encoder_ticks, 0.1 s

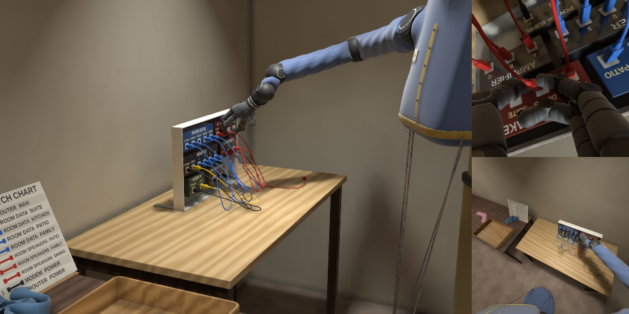R joints 35 80 -51 110 -36 -46 59, 771 -658 1089, 67 -31 -68, 67 64 37, 0, tips 0 -41 172, 15 -13 161, -15 -25 119. Torso joints 920. Base. Camera 826 1847 1573, -4 -97 -23, -100 4 0
2444,2954,1465,3302,1636,1529,2716,0,0,-41,172,15,-13,161,-15,-25,119,920,0,0,2048

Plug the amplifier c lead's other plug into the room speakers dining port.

2443,2958,1464,3295,1647,1536,2701,0,0,-41,171,15,-22,156,-15,-25,119,920,0,0,2048
